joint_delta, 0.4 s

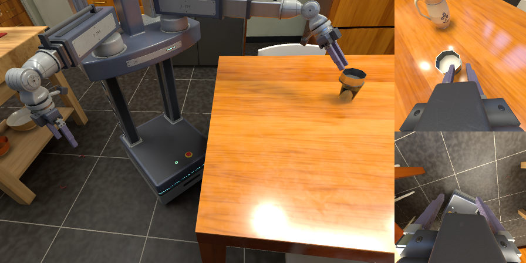R joints 50 5 5 0 -90 18, 314 -484 874, 0 0 -100, -93 -38 0, 80. L joints 28 92 94 17 -47 -24, 734 478 945, 70 13 -70, 19 -98 0, 27. Torso joints 622. Camera 1047 -416 1416, -60 39 -70, 61 79 -7

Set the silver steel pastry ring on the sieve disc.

L530456456598581409500
